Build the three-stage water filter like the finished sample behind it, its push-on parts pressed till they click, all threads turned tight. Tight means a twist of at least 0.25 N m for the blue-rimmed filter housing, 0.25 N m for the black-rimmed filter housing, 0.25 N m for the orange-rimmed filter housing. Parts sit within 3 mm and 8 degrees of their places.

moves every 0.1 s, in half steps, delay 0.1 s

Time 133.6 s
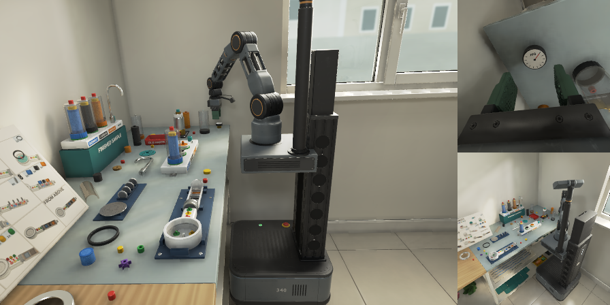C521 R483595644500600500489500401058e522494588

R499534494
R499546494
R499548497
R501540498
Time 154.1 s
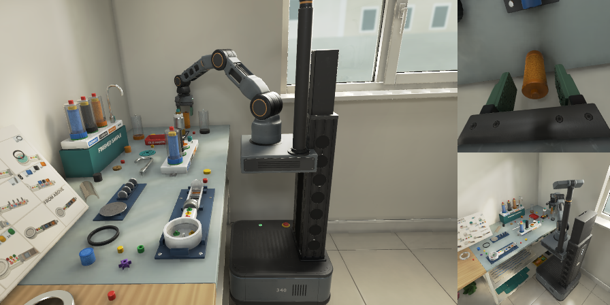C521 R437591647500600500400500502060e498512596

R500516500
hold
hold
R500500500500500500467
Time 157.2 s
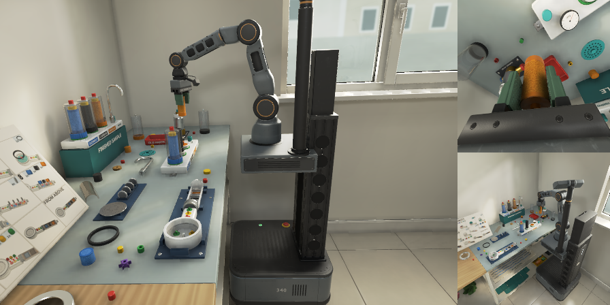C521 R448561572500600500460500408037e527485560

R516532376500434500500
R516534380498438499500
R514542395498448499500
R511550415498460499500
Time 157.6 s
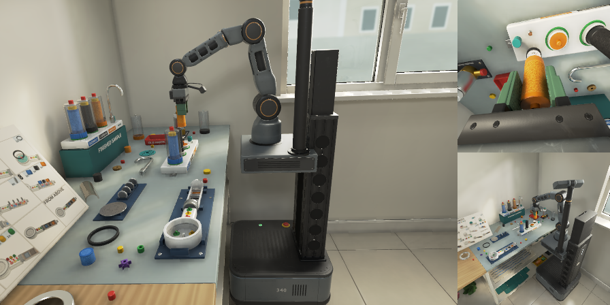C521 R451568548500600501505501400037e529485555

R507548440500474500500
R504536463500486500500
R503520480
hold
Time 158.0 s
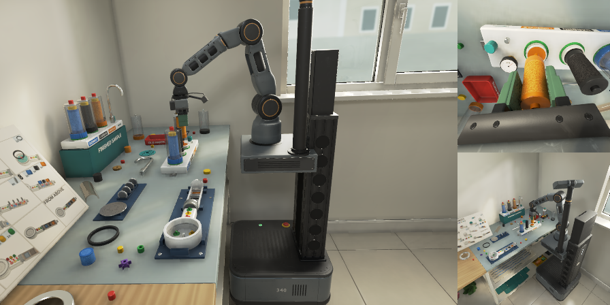C521 R453576537500600501521501402037e525485552

hold
hold
R500502500
R501506498
R501512498
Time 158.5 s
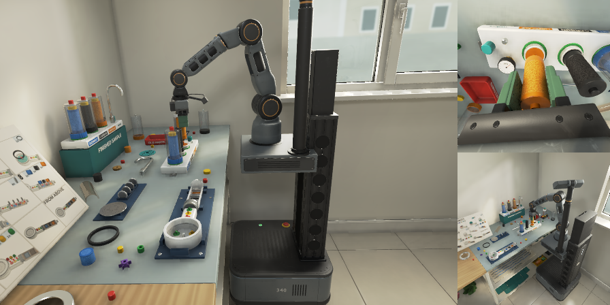C521 R453577536500600501521501402037e525486552

R500514500
R500516500
R500516500
R500516500
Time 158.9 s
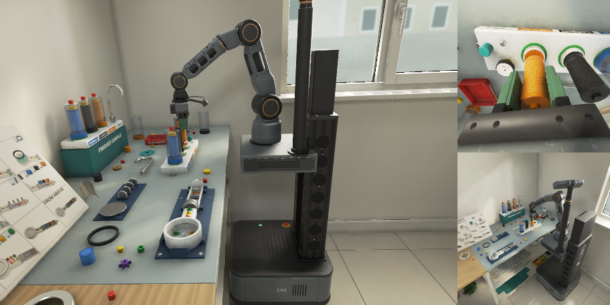C521 R453580536500600501521501402037e523486551

R500516500
R500516500
R500514500
R500508500
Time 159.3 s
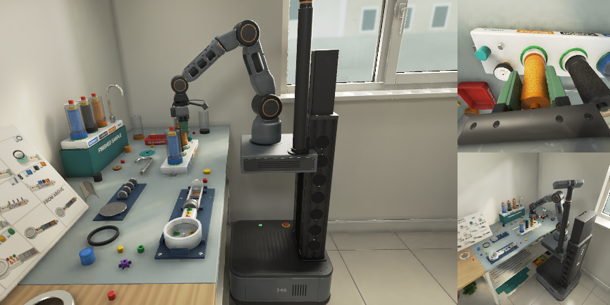C521 R453583536500600501521501402037e522487551

hold
R500504500500498500500
hold
hold
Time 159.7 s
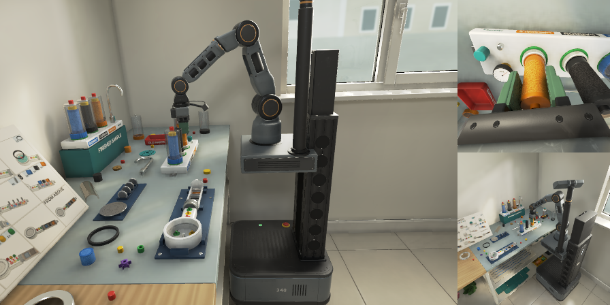C521 R453584536500600500521500402037e521487551

R500500500
hold
hold
hold
R500500500500500500514
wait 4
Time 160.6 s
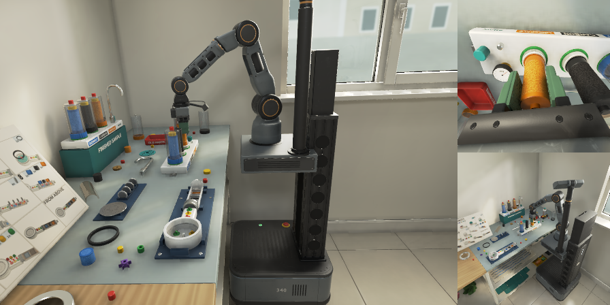C521 R453584536500600500522500402038e521487551

hold
R500498500
R500482500
R501458498500500500495
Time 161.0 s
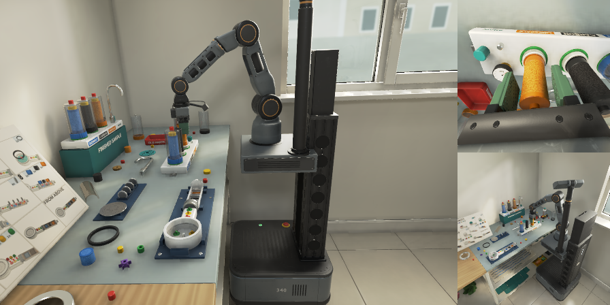C521 R453584536500600500522500402051e522487551

R507434488500496500500
R514422473500492500500
R528440447500482500500
R542472422498472499500
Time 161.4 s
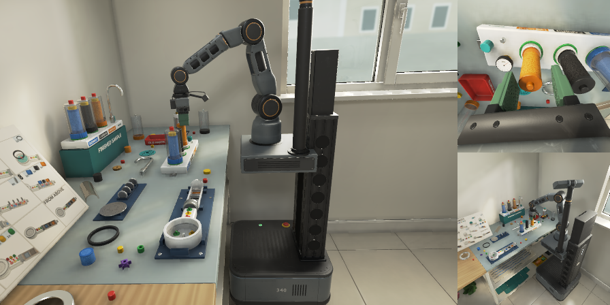C521 R454572533500600501524501403047e528485552

R550500409498466499500
R551516407500466500500
R547530409500468500500
R545542413498468499500
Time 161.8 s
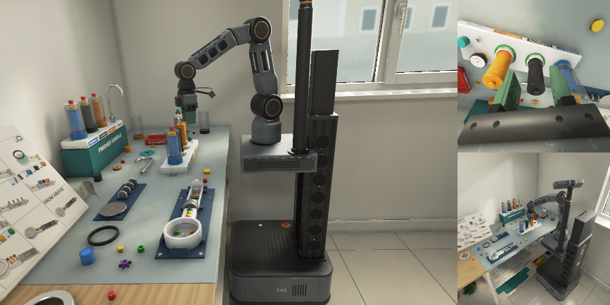C521 R463569516499600500544501410046e533484550

R545552417498470499500
R543560420498472499500
R540566424498474499500
R538572427498474499500
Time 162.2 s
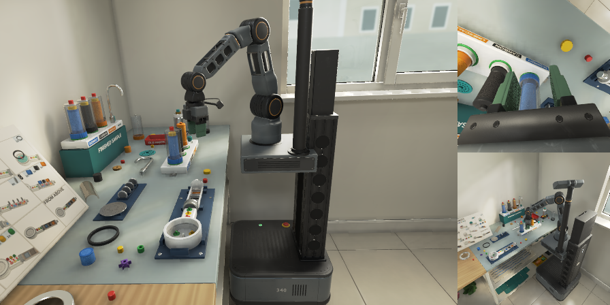C521 R472579499500600500562500422046e529485544

R534574439500478500500
R527576449500484500500
R519566462498488499500
R514550473498492499500
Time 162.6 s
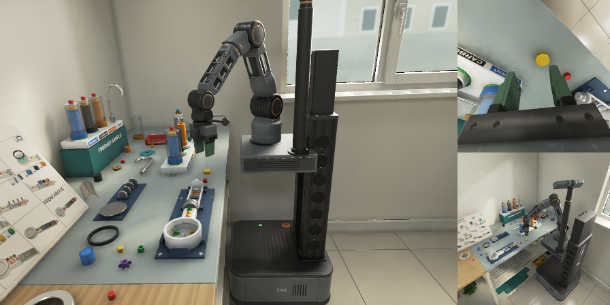C521 R479594486500600500574501432046e523489534

R508526486
hold
R500502500
hold
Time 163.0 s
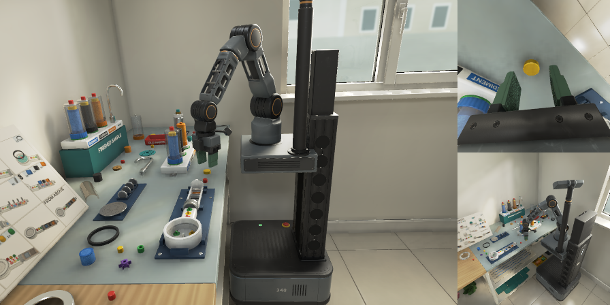C521 R481600482500600500576500435046e521492529

hold
R496508502500498500500
R492520502
R492530502
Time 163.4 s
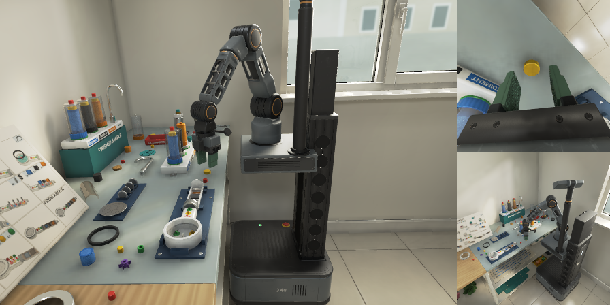C521 R481601482500600500576500435046e521492529

R496534500
R500530500
R500524500
hold
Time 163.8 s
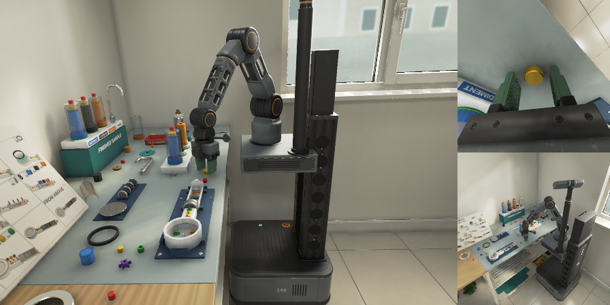C521 R480608482500600500577500436046e517495525

R499504502
R500500500499500502471
hold
R500500500
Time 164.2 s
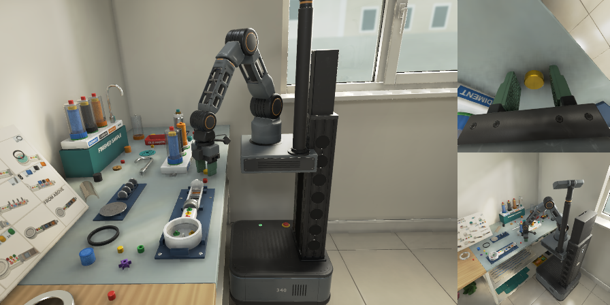C521 R480609483500600500577500436046e517495525

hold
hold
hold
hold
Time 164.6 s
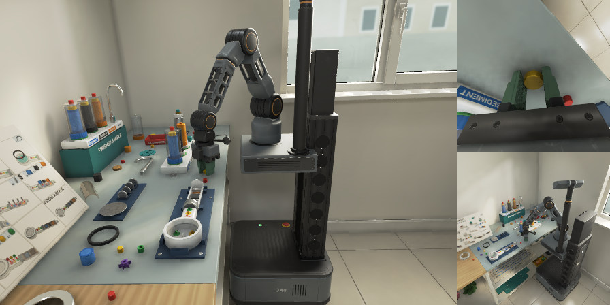C521 R480609483500600499577500436027e517495525

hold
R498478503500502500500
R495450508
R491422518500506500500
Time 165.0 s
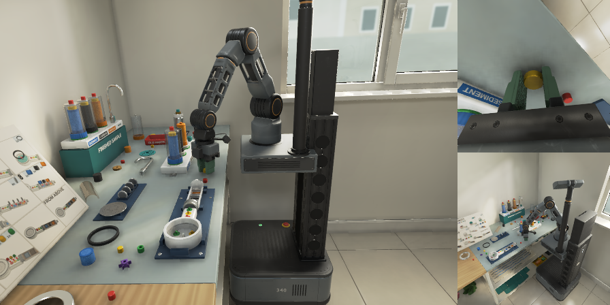C521 R480606483499600499576500435027e517495525

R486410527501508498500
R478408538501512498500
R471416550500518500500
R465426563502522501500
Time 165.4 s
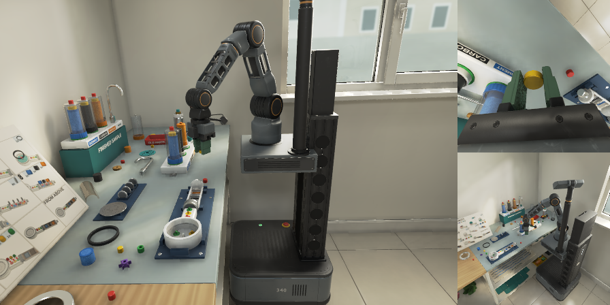C521 R476588489500600499571499430027e524489536

R460436572502524501500
R455442576500526500500
R454444577500528500500
R456446578503530499500
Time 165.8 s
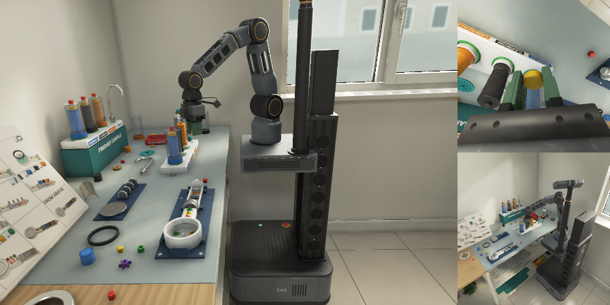C521 R468575504500600499558499418027e529485545

R455448580503530499500
R452454581500530500500
R451462582500530500500
R453486579502528501500
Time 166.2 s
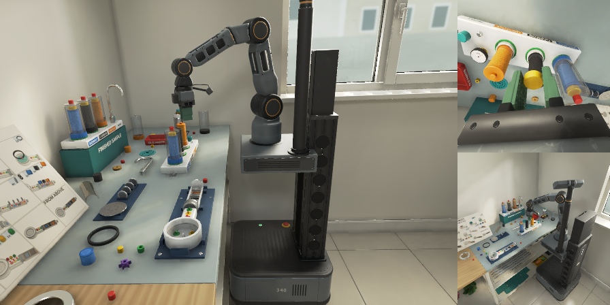C521 R458565520500600499539499408027e532484550

R457510572502524501500
R468526555502518501500
R478526536500512500500
R489516517500506500500
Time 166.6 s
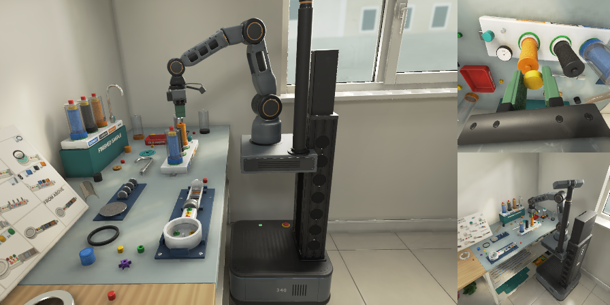C521 R451566534500600500524500403027e528485552

hold
hold
hold
R500506500
R499512502
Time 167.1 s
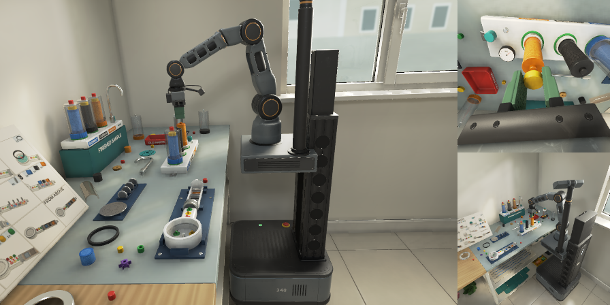C521 R450568535500600500522500403027e526485552

R499518502
R499522502
R500522500
R500518500
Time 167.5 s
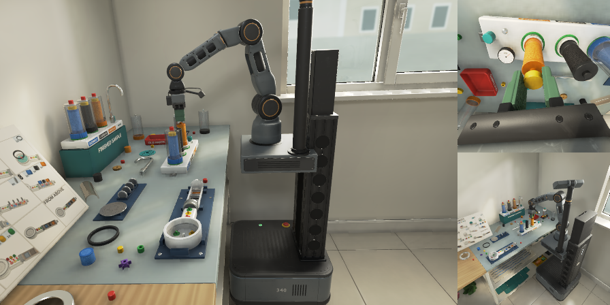C521 R450571535500600500523500403027e525486552

R500514500
R500512500
R500508500
hold
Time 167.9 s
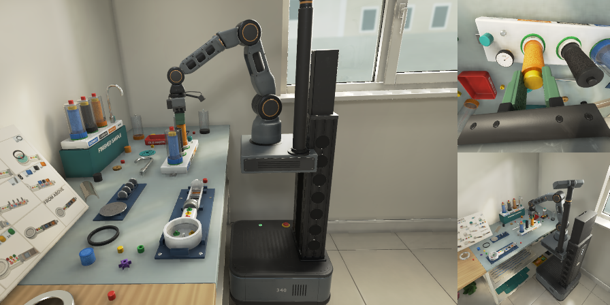C521 R450574535500600500523500403027e524486552

hold
R500500500
hold
hold
hold
R500500500500500500514
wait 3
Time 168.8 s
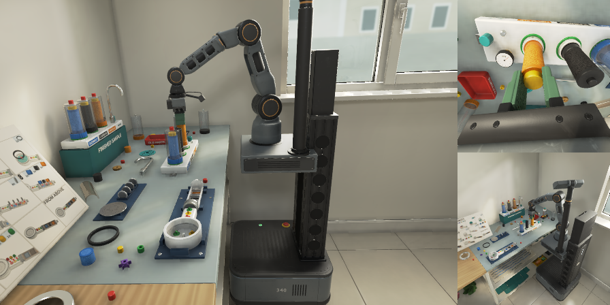C521 R450574535500600500523500403027e524486552

hold
hold
R497492505500502500538
R489474514500506500500
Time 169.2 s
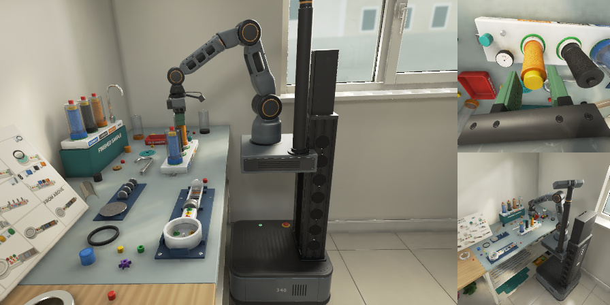C521 R450574535500600500522500403045e524486552

R472462530501510503500
R450466554499518509500
R433480574499522513500
R424496584499524516500
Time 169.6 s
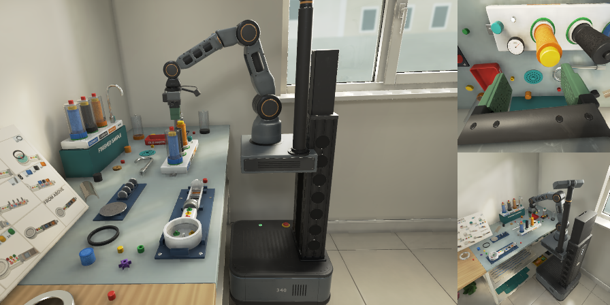C521 R442568544496600499513500401079e523486553

R422508583499524516500
R422514583500522519500
R422516583501520522500
R422516583502520523500
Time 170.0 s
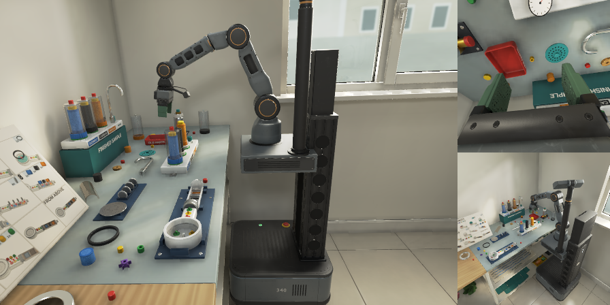C521 R426569561484599500497500400079e514489557

R421518585502518523500
R421518585503516521500
R424518584504516519500
R424518584504516519500
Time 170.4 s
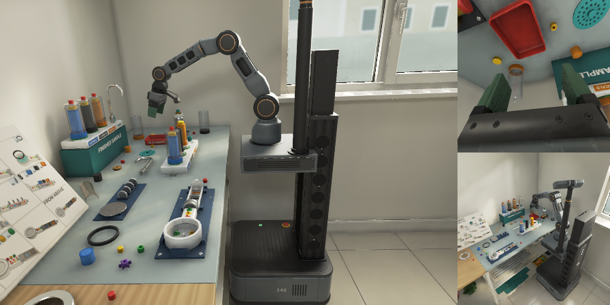C521 R410573578470595505484500401079e505494562

R426522581504514519500
R432532575505512515500
R442538563503508511500
R458536545501506506500
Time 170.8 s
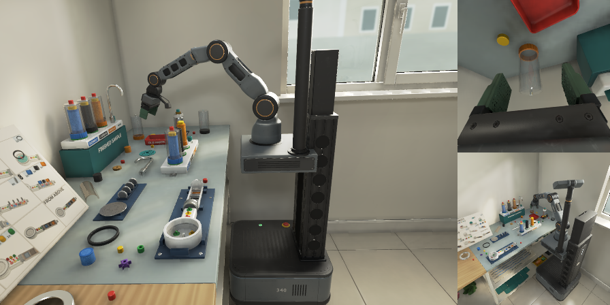C521 R396578594461591511475500403079e494502569

R473526528
R488514511
hold
hold
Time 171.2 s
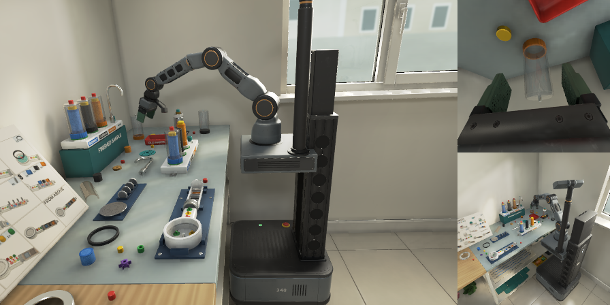C521 R391583600459591511473500404079e488509572

hold
R486502503
R471504505
R456512510
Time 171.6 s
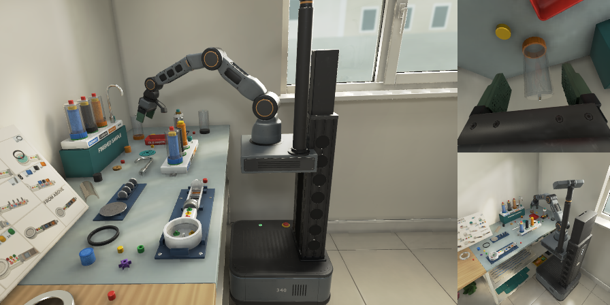C521 R389583600459591512473500404079e488510572

R452516513
R454516514
R459514512
R468512510
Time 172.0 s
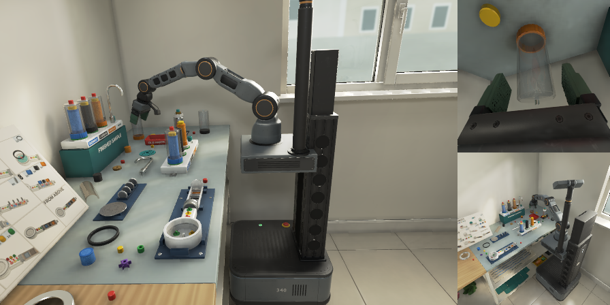C521 R380586603460591511473500404079e480520574

R477510507
R486504503
hold
hold
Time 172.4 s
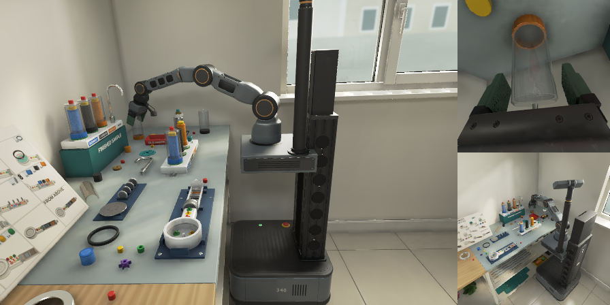C521 R376587604460591512473500404079e476527575

R500500500500500500467
hold
hold
hold
hold
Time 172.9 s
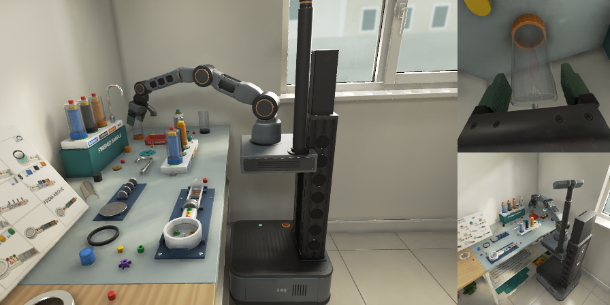C521 R376587604460591512473500404072e476528575

hold
hold
hold
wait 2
R510476492
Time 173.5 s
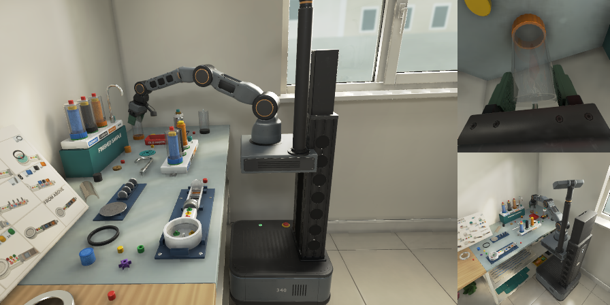C521 R376587604460591512473500404055e476528575

R521452482
R539434463501496503500
R554438447500494500500
R566442435500492500500
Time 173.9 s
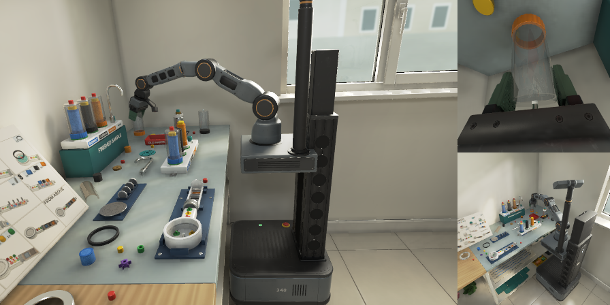C521 R380580600459590511474500404055e481518573

R571448431501490498500
R574452431498490499500
R574454431498490499500
R575454429498488499500
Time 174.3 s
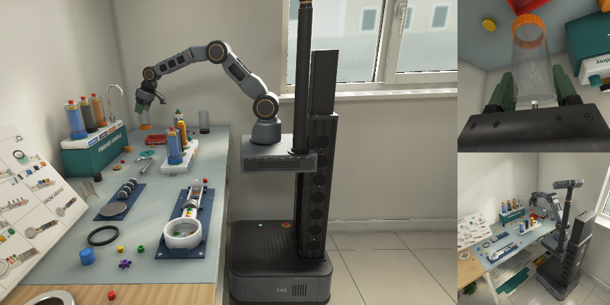C521 R394568586458590509480500402055e495501566

R572454430501488498500
R572454430501488498500
R572454430499486497500
R575454429498486499500
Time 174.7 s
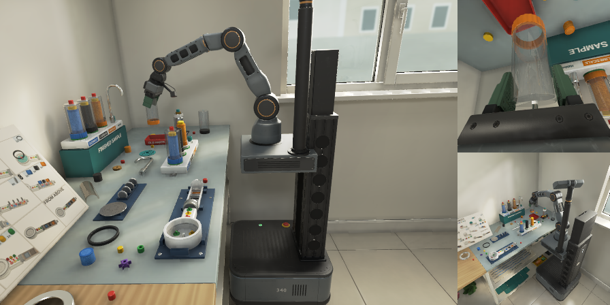C521 R409559572457590506488501401055e512490560

R575452429498486499500
R575452429500484500500
R572454430501482498500
R573456428499480497500
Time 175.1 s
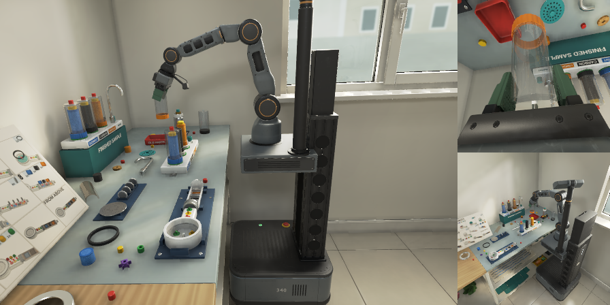C521 R425549557457590501498500400055e529485556

R574460426498480499500
R571482431500480500500
R565508437500480500500
R550522451499484497500
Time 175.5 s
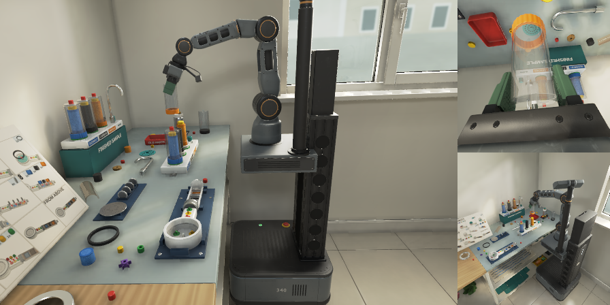C521 R440542543457590495512501401055e544483556

R532528468499490497500
R514532485500494500500
R504536493
R500542500
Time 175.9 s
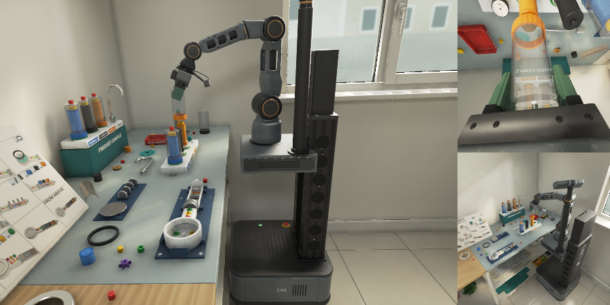C521 R447548535458590492521501402055e549483557

R499548502
R499544502
R500532500
R500516500
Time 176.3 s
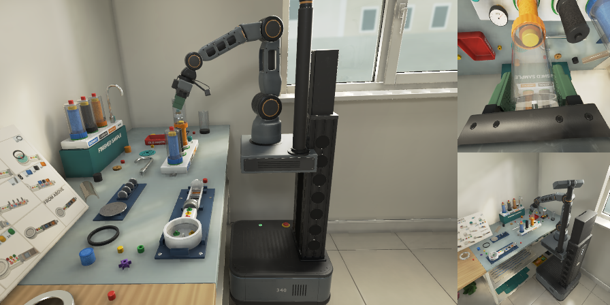C521 R447557535458590491521500402055e546483557

hold
hold
R501508498
R501518498
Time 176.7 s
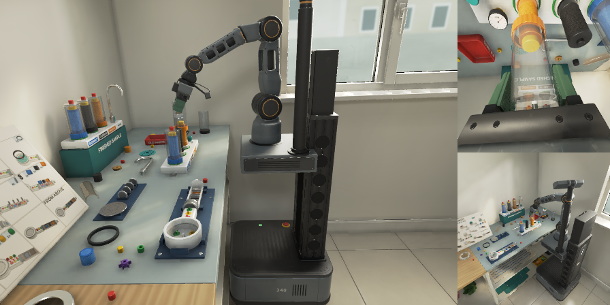C521 R447559535458590491521501402055e545483556

R501532498
R500540500
R500546500
R500546500
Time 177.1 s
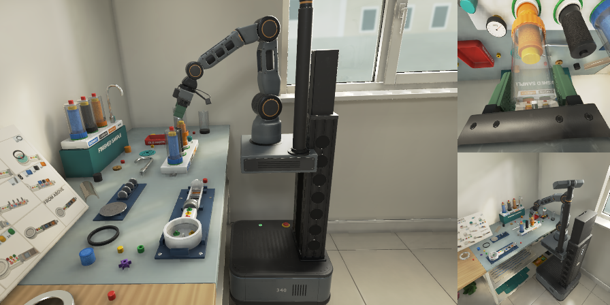C521 R448566535458590491521501402055e543483556

R500542500
R500536500
R500530500
R502524501
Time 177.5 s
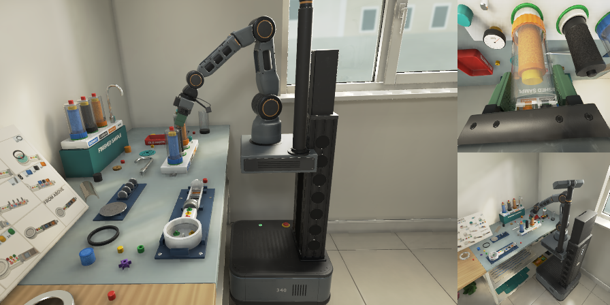C521 R448575535458590491521500402055e538483555

R502514501
hold
hold
R500500500
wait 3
R500500500500500500510
R500502500500500500509
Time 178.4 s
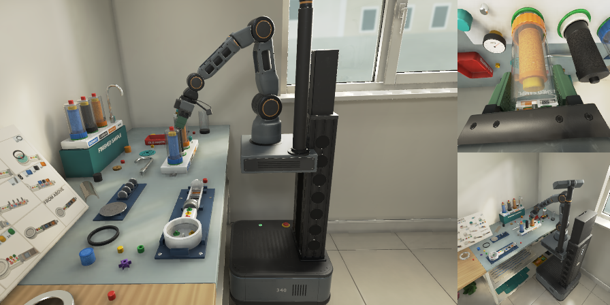C521 R448576535458590491521500402055e537483554

R498504499
R498504499
R500502500499500497500
R503500499502500489500
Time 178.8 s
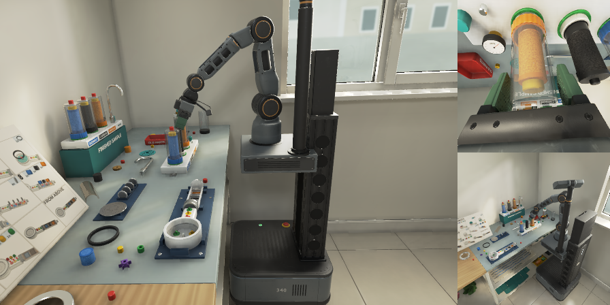C521 R447577535458590491521500402065e536483554

R504498500504500479500
R504496500506500471500
R506496501507500469500
R506496501506500471500
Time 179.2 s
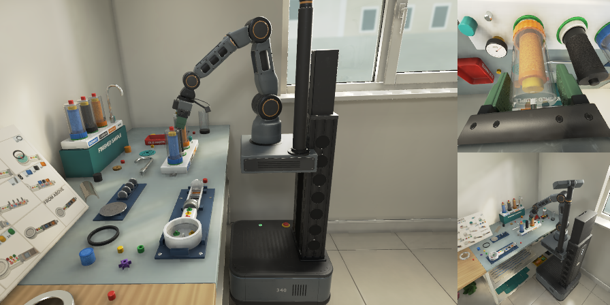C521 R448577535470595494521500402064e533484554

R506496501506500471500
R505494503505500470500
R506496501505500470500
R504496500504500479500
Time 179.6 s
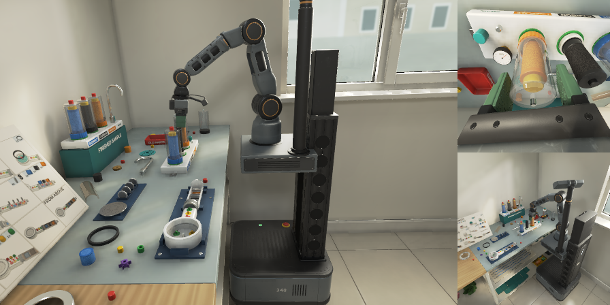C521 R450576535491600498521500402064e527485552

hold
hold
hold
R499502502500464500500
